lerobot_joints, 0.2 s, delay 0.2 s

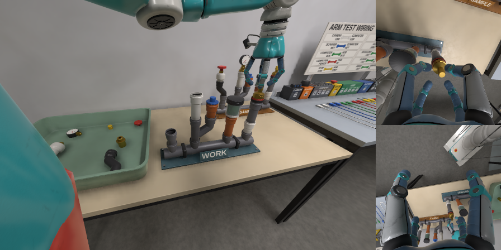R joints 107 40 -79 78 -69 95 151, 487 -100 461, 0 0 -100, 0 100 0, 126, tips 0 -73 123, 72 0 123, 0 72 123, -72 0 123. L joints 77 30 -56 56 71 -89 -122, 620 175 286, 13 -3 -99, 93 35 11, 38, tips 0 25 122, 26 0 123, 0 -26 122, -26 0 123. Torso joints 521. Base. Head 43 33. Camera 142 60 395, 61 57 -55, 68 -73 0
{"right_j1.pos": 107.1, "right_j2.pos": 39.9, "right_j3.pos": -78.5, "right_j4.pos": 78.4, "right_j5.pos": -69.0, "right_j6.pos": 95.4, "right_j7.pos": 151.5, "right_grip.pos": 100, "right_thumb_x.pos": 0.0, "right_thumb_y.pos": -72.6, "right_thumb_z.pos": 123.2, "right_index_x.pos": 72.4, "right_index_y.pos": 0.0, "right_index_z.pos": 123.3, "right_middle_x.pos": 0.0, "right_middle_y.pos": 72.4, "right_middle_z.pos": 123.3, "right_ring_x.pos": -72.4, "right_ring_y.pos": 0.0, "right_ring_z.pos": 123.3, "left_j1.pos": 77.1, "left_j2.pos": 29.6, "left_j3.pos": -56.1, "left_j4.pos": 55.7, "left_j5.pos": 71.5, "left_j6.pos": -89.4, "left_j7.pos": -121.9, "left_grip.pos": 30, "left_thumb_x.pos": 0.0, "left_thumb_y.pos": 24.9, "left_thumb_z.pos": 122.1, "left_index_x.pos": 26.2, "left_index_y.pos": 0.0, "left_index_z.pos": 123.2, "left_middle_x.pos": 0.0, "left_middle_y.pos": -26.4, "left_middle_z.pos": 122.3, "left_ring_x.pos": -25.8, "left_ring_y.pos": 0.0, "left_ring_z.pos": 122.6, "t1.pos": 521.1, "forward.pos": 0.0, "left.pos": 0.0, "turn_left.pos": 0.0, "pan.pos": 42.9, "tilt.pos": 33.2}

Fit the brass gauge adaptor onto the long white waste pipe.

{"right_j1.pos": 107.1, "right_j2.pos": 40.0, "right_j3.pos": -78.5, "right_j4.pos": 78.4, "right_j5.pos": -69.0, "right_j6.pos": 95.3, "right_j7.pos": 151.4, "right_grip.pos": 100, "right_thumb_x.pos": 0.0, "right_thumb_y.pos": -72.5, "right_thumb_z.pos": 123.2, "right_index_x.pos": 72.3, "right_index_y.pos": 0.0, "right_index_z.pos": 123.3, "right_middle_x.pos": 0.0, "right_middle_y.pos": 72.3, "right_middle_z.pos": 123.3, "right_ring_x.pos": -72.3, "right_ring_y.pos": 0.0, "right_ring_z.pos": 123.3, "left_j1.pos": 67.2, "left_j2.pos": 46.0, "left_j3.pos": -47.0, "left_j4.pos": 78.1, "left_j5.pos": 79.6, "left_j6.pos": -92.6, "left_j7.pos": -111.6, "left_grip.pos": 33, "left_thumb_x.pos": 0.0, "left_thumb_y.pos": 27.0, "left_thumb_z.pos": 123.2, "left_index_x.pos": 27.5, "left_index_y.pos": 0.0, "left_index_z.pos": 123.2, "left_middle_x.pos": 0.0, "left_middle_y.pos": -27.5, "left_middle_z.pos": 122.9, "left_ring_x.pos": -27.3, "left_ring_y.pos": 0.0, "left_ring_z.pos": 123.5, "t1.pos": 521.1, "forward.pos": 0.0, "left.pos": 0.1, "turn_left.pos": 0.0, "pan.pos": 42.9, "tilt.pos": 33.2}
